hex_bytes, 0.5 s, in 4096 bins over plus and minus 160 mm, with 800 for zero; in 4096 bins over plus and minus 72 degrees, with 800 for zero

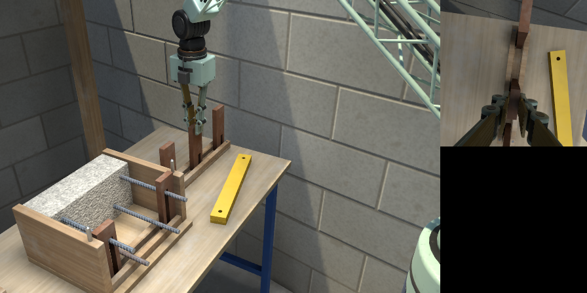R -87 640 1234, 0 100 0, 87 0 -50, 17. Camera 814, 0 50 86, 100 1 0

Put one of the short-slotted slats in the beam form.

8007FE6C3800800800FFF
